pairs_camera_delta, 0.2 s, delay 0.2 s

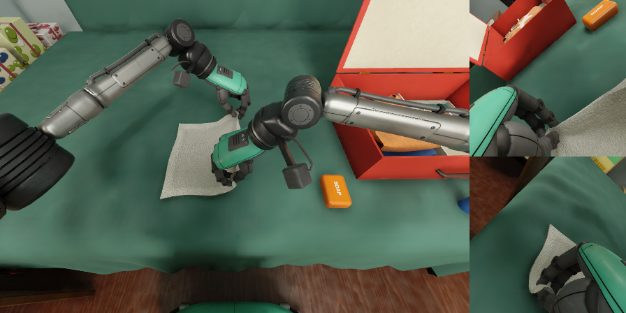R 0 50 408, 7 56 83, -100 4 5, 0, tips 16 45 122, 23 59 125, 4 57 124, -10 43 56, -22 42 51. L 0 -124 521, 7 55 83, -100 3 7, 0, tips 19 -46 121, 25 -61 126, 5 -54 123, -10 -43 56, -22 -41 51. Base. Head 0 27. Camera 436, 0 -56 -83

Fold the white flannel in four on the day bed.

R: position x=-28 y=-10 z=-16 rotation rx=-0.1 ry=+3.7 rz=-2.5 thumb thumb_x=+3 thumb_y=+25 thumb_z=-13 index index_x=-3 index_y=-17 index_z=-7 middle middle_x=+1 middle_y=-14 middle_z=-7 ring ring_x=+0 ring_y=+0 ring_z=+0 little little_x=+0 little_y=+0 little_z=+0 | L: position x=-27 y=-9 z=-14 rotation rx=-0.3 ry=+3.7 rz=-2.5 thumb thumb_x=+1 thumb_y=-23 thumb_z=-13 index index_x=-4 index_y=+19 index_z=-8 middle middle_x=+1 middle_y=+12 middle_z=-7 ring ring_x=+0 ring_y=+0 ring_z=+0 little little_x=+1 little_y=+1 little_z=+1 | base forward=+0 left=+0 turn_left=+0.0
